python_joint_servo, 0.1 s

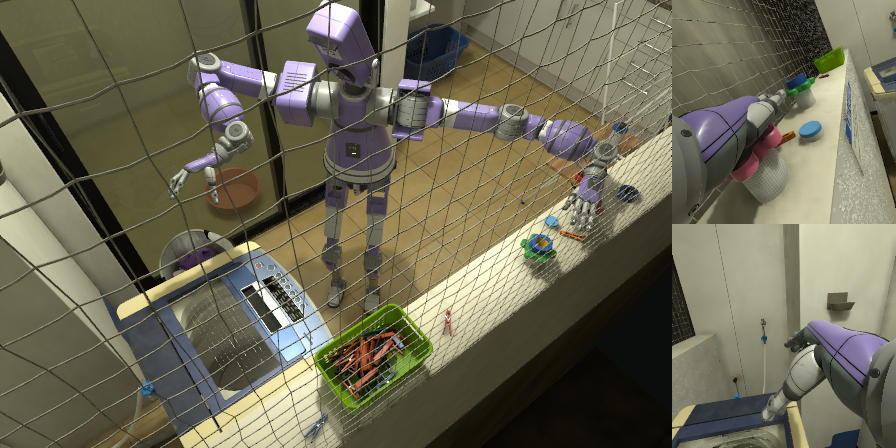R joints -15 114 27 128 34 -77 140, 492 -369 1288, 74 0 -68, 35 -85 39, 96, tips 15 -12 123, 21 106 124, 4 106 125, -13 107 122. L joints 125 103 -109 35 146 -83 -80, 232 709 1151, 44 -20 -88, -87 13 -47, 30, tips 56 -103 75, 27 -143 97, 4 -154 102, -17 -144 97. Torso joints 533. Base. Camera 1266 245 2300, -60 -16 -79, -22 97 -2
right.servo_j([-0.262, 1.996, 0.476, 2.238, 0.595, -1.337, 2.448])
right.gripper.move(0.096)
right.move_thumb(0.015, -0.012, 0.123)
right.move_index(0.021, 0.106, 0.124)
right.move_middle(0.004, 0.106, 0.125)
right.move_ring(-0.013, 0.107, 0.122)
left.servo_j([2.185, 1.801, -1.899, 0.609, 2.555, -1.445, -1.394])
left.gripper.move(0.030)
left.move_thumb(0.056, -0.103, 0.075)
left.move_index(0.027, -0.143, 0.097)
left.move_middle(0.004, -0.154, 0.102)
left.move_ring(-0.017, -0.144, 0.097)
torso.move(0.533)
base.move(0.000, 0.000, 0.000)

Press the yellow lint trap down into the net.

right.servo_j([-0.261, 2.010, 0.486, 2.240, 0.604, -1.346, 2.454])
left.servo_j([2.241, 1.776, -2.034, 0.539, 2.631, -1.467, -1.429])
left.move_index(0.027, -0.143, 0.096)
left.move_middle(0.004, -0.153, 0.101)
torso.move(0.532)
